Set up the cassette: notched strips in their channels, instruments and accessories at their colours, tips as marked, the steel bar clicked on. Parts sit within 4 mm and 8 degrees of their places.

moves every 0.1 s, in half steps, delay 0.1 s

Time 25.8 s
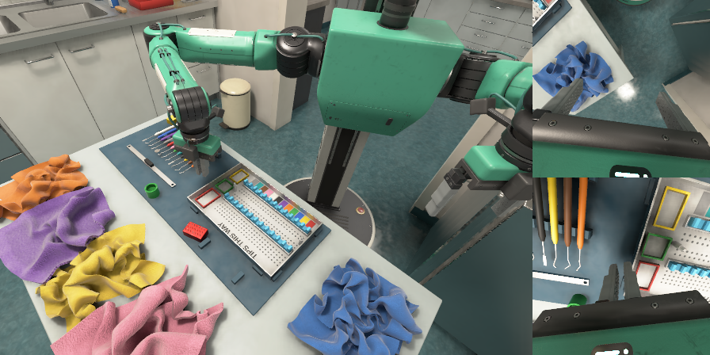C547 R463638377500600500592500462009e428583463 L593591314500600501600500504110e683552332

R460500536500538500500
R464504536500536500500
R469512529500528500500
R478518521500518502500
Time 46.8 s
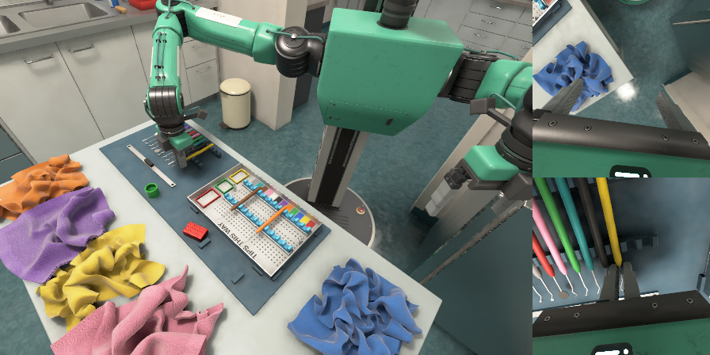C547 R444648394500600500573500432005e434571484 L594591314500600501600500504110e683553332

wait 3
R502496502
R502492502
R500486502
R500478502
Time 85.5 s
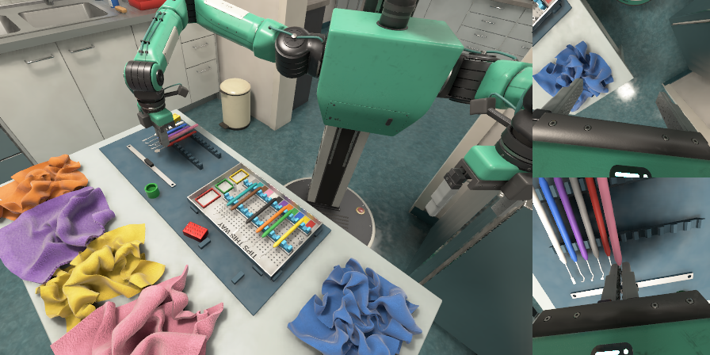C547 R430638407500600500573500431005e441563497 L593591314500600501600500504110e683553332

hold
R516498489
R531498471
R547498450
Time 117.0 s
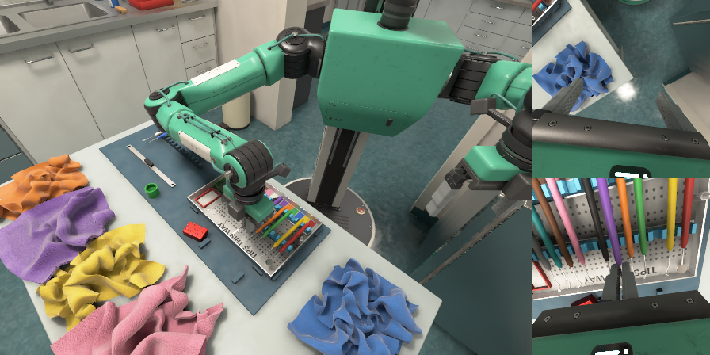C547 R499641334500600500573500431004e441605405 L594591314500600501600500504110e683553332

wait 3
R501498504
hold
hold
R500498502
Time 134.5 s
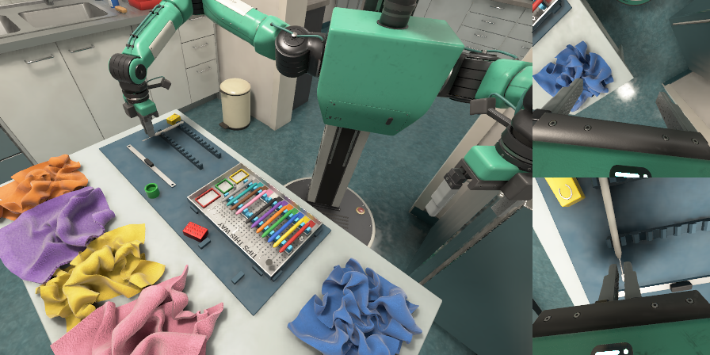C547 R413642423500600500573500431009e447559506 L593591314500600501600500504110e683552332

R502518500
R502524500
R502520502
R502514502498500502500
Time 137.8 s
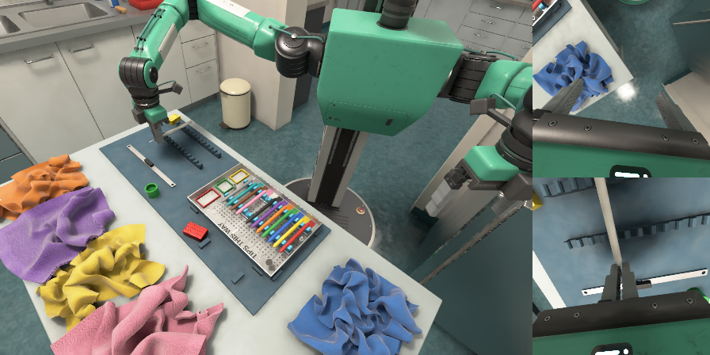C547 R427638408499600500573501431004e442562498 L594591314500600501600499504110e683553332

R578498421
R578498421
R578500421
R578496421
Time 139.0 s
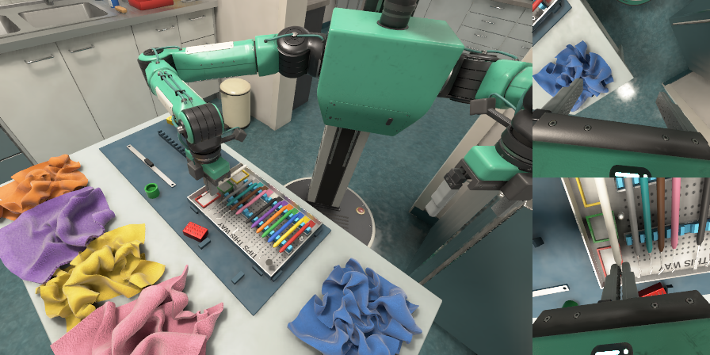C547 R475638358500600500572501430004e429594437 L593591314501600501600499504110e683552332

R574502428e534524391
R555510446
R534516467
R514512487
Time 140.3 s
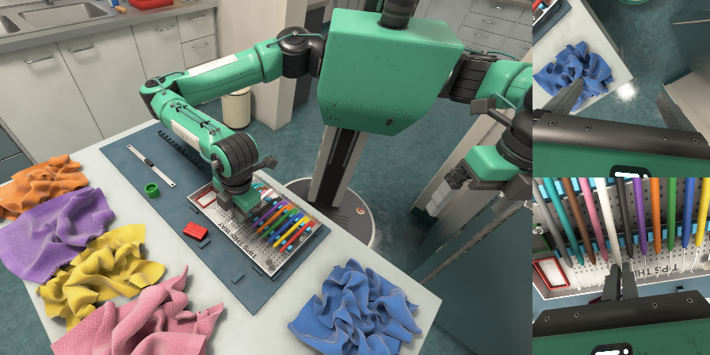C547 R492642341500600500572500431004e436601414 L594591314500600501600500504110e683552332

R500524502
R502518500
R502508500498500500500
R502502502
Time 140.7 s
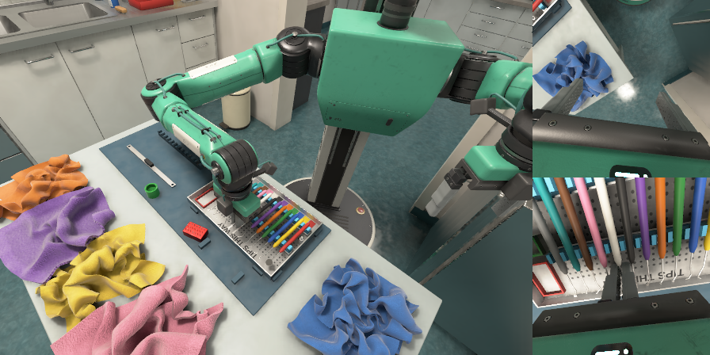C547 R492647341500600500572500431005e436603415 L594591314500600501600500504110e683552332

R500498502500500500510
R500498502500500500505
hold
hold
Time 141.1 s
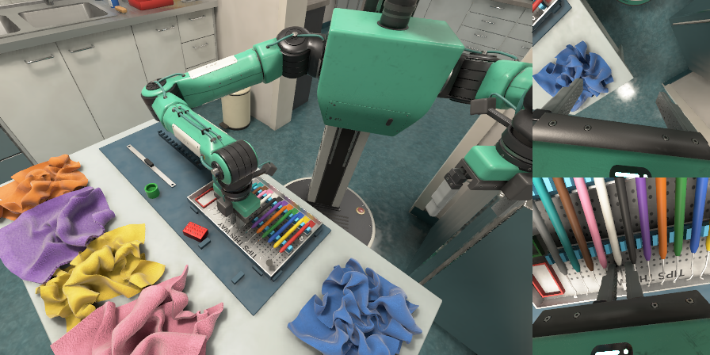C547 R491647341500600499572500431009e436603415 L594591314500600501600500504110e683552332

hold
hold
R502478502
R499458506
R484454532
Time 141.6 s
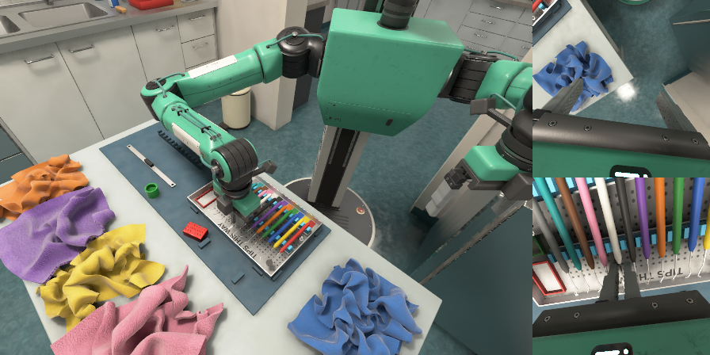C547 R491644341500600499572500431009e436603415 L594591314500600501600500504110e683552332

R465464562500498500526
R453478585500496500500
R447492594500494500500
R446498596500494500500
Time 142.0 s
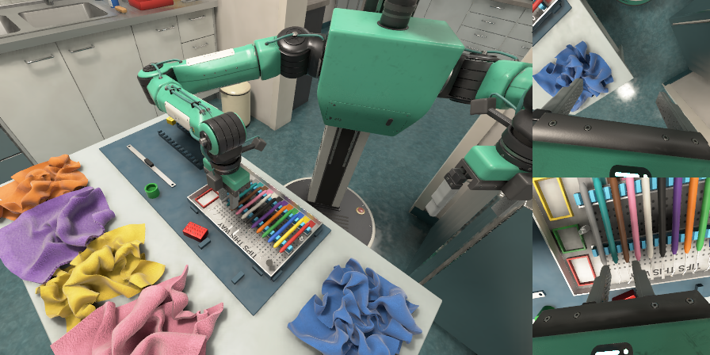C547 R484638354500600499573500432035e431598427 L594591314500600501600500504110e683552332

R444500597502494500500
R445498594502494500500
R447498594500494502500
R446498596500494502500
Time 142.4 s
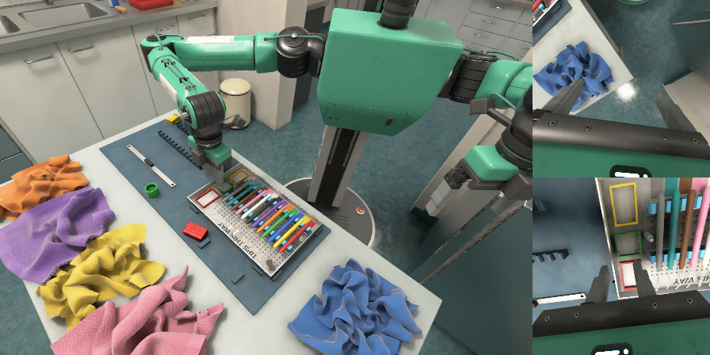C547 R472638374500600499576500435035e427588453 L593591314500600501600500504110e683552332

R446498596500494500500
R446498596500494500500e534434620
R446498596500494500500e544436612
R445498594502494500500e550438608
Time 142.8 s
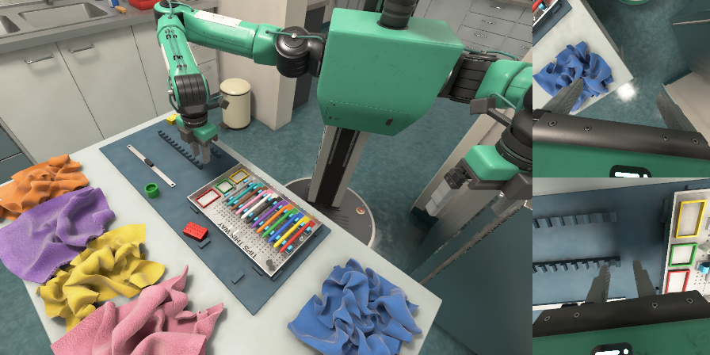C547 R460638394499600499579500439035e432573480 L594591314500600501600500504110e683553332

R446498596502494500500
R447498594500494500500
R446498596
R446498596500494500500e566464575
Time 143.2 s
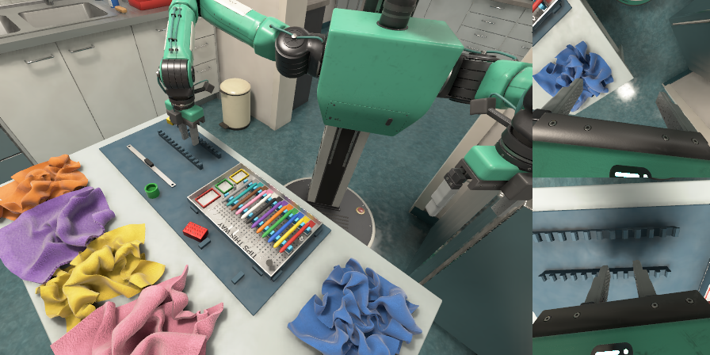C547 R448639414500600499582500443035e445560502 L594591314500600501600500504110e683553332

R444496597500494502500e566470566
R445498594500494502500e562476557
R446498596502494500500e559482552
R447498594502494500500
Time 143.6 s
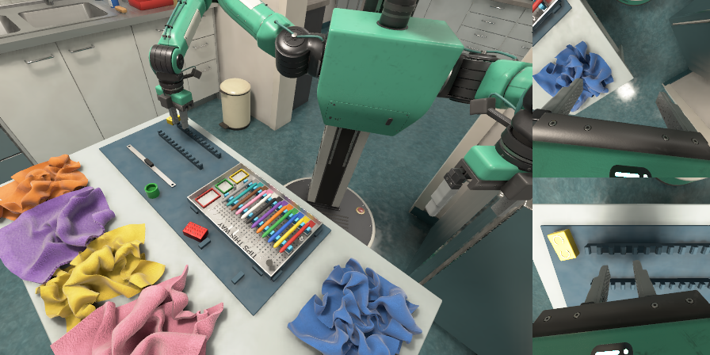C547 R436638435500600499584500446035e459552518 L594591314500600501600500504110e683553332

R448500590500494502500
R461506569500496502500
R476510545
R490508520
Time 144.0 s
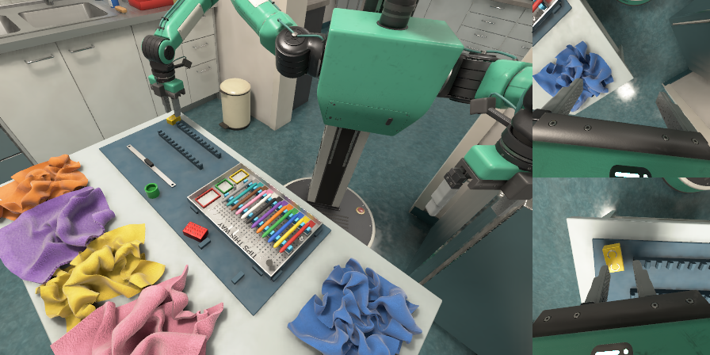C547 R426640451500600499586500449035e470550526 L594591314500600501600500504110e683553332

R497502507
hold
hold
R502506502
R502514502500502500500
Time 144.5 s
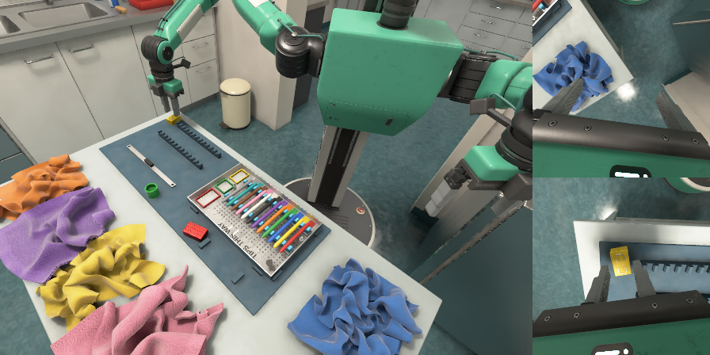C547 R425640453500600500586500449035e470550526 L593591314500600501600500504110e683553332

R502522502
R500522502
R502518502
R502510500
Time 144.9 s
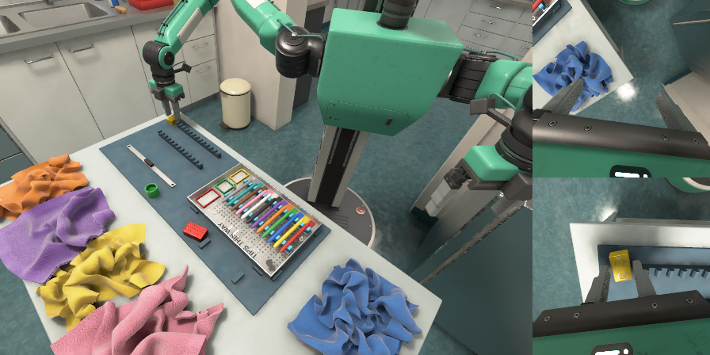C547 R425645453500600500586500448035e469551525 L593591314500600501600500504110e683553332

R502504500e496508501
hold
hold
R502498502500500500465
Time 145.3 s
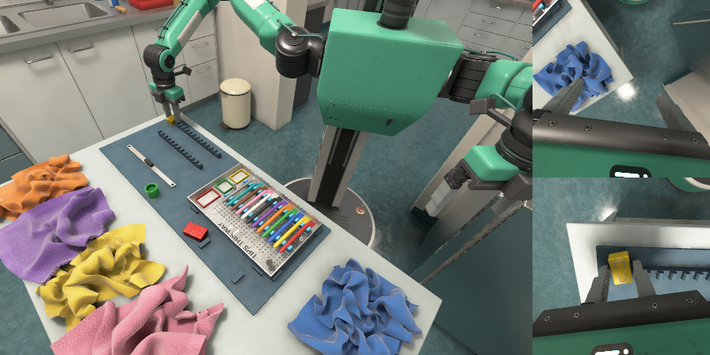C547 R425647452500600500586500448035e468552525 L593591314500600501600500504110e683553332

hold
hold
hold
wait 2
R502480502
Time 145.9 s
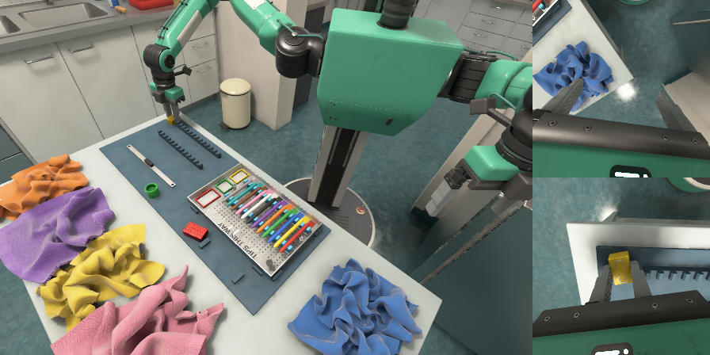C547 R425647452500600500586500448027e468552525 L594591314500600501600500504110e683553332

R504458499
R518440486500502502500
R537436468502502502500
R555454446504504501500e485490485
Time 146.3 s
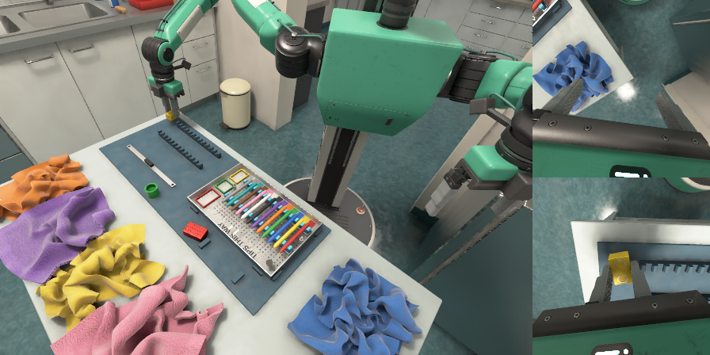C547 R426639451499600500585500448027e470550526 L593591314501600501600499504110e683553332

R566480432504506499500e464500472
R573494425502508502500e453502460
R573498425502506502500e446506454
R575498424504506501500e436514443
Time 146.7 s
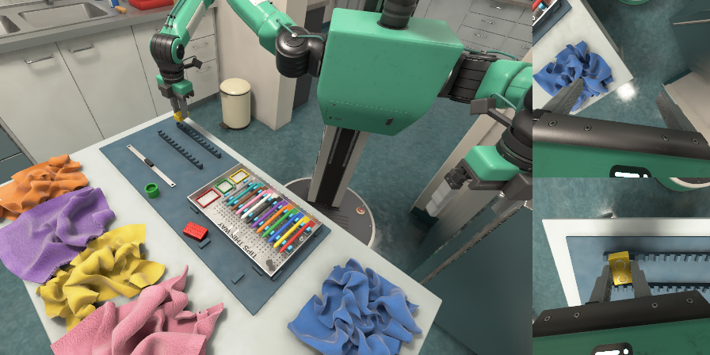C547 R438634438498600503583503444027e465548521 L593591314501600501600499504110e682553332

R575498424504506501500e428526435
R573498425504508501500
R575498424502508500500
R575498424502508500500
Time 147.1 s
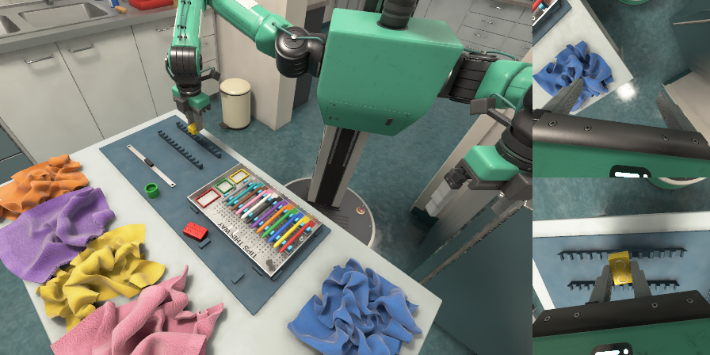C547 R454633422497600507580506441027e450553508 L594591314500600501600499504110e682553332

R575498426504506501500
R575498424504506501500
R575498424504508501500
R573498425504508501500
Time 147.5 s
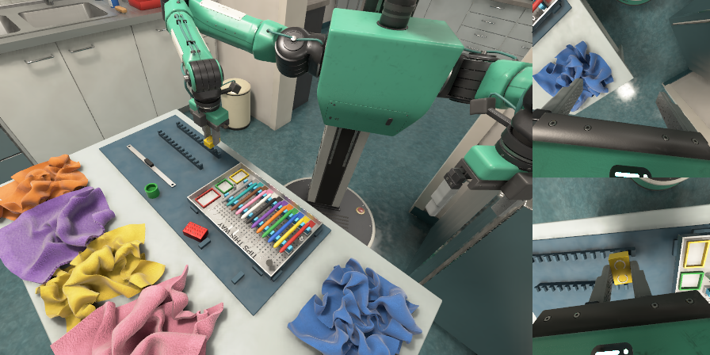C547 R469633405497599510577509437027e434567485 L594591314501600501600499504110e683553332

R573500426504506501500
R570512429504506501500e487596352
R563524437502506500500e504578373
R543534459500504500500
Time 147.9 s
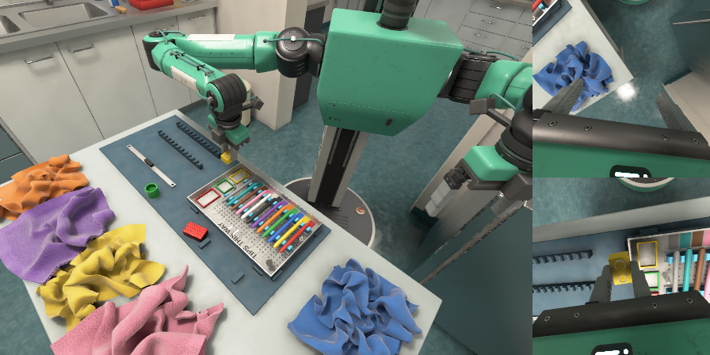C547 R484635389497599513574511433027e428589454 L593591314501600501600499504110e683553332

R521538484500502500500
R506524499
R502508502
hold
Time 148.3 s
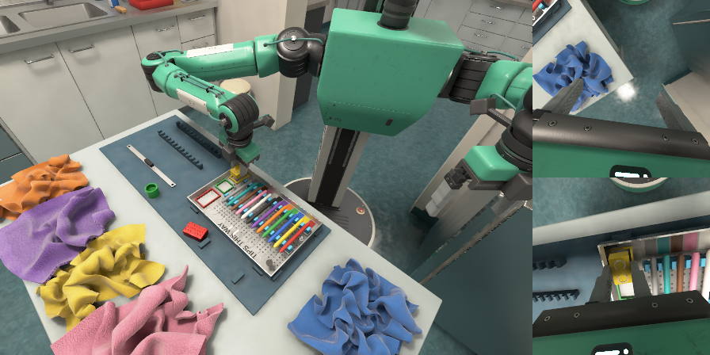C547 R490641384497599514572512432027e429597444 L594591314500600501600500504110e683552332

hold
R502506502
R502514502
R502512502
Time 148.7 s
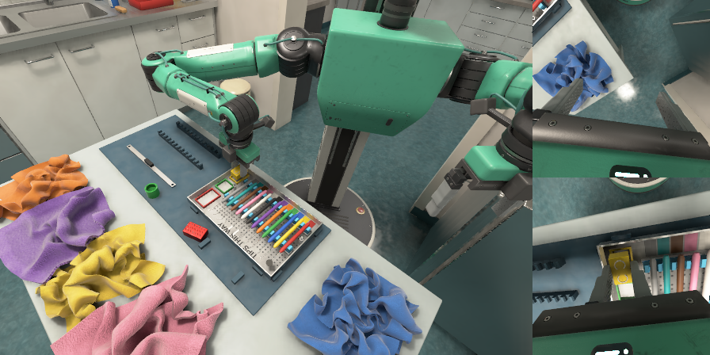C547 R490642384497599514572512432027e429597444 L594591314500600501600500504110e683553332

R502504500
R502502498
R501502496
R502502498491500498500
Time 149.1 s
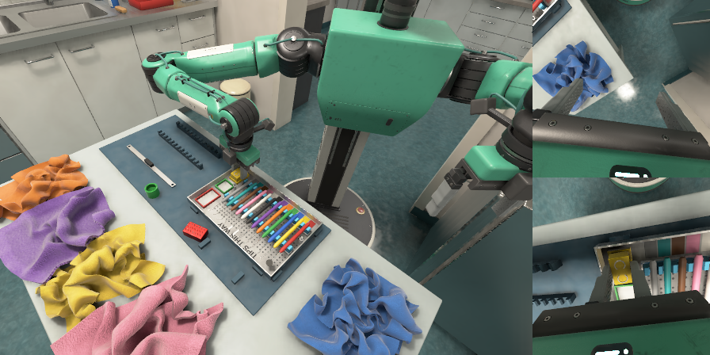C547 R490644383497599514572512432027e429598444 L594591314500600501600500504110e683553332

R500506500481498496500
R500508502479498496500
R500506502483500497500
hold
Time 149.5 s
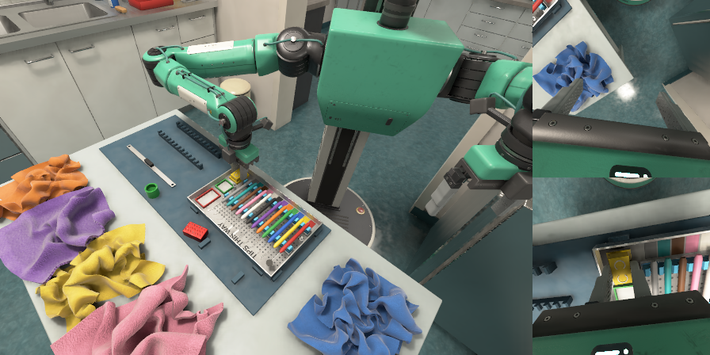C547 R490645383499600504573504432027e428595450 L594591314500600501600500504110e683553332

R500502502496500499500
hold
R500502500500500500500
R500502500502500500510
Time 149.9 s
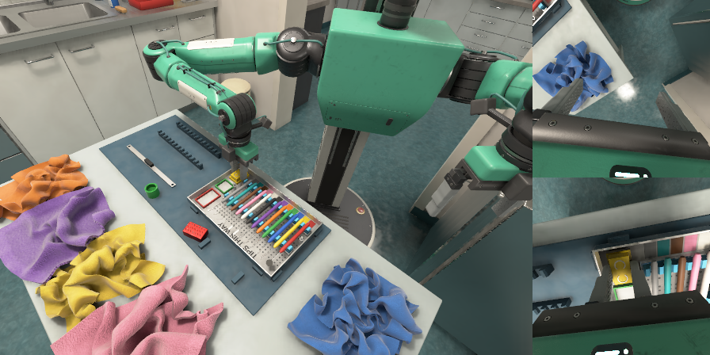C547 R490646383500600499573500432027e428593453 L594591314500600501600500504110e683553332

R500502500500500500506
R502500502
hold
hold
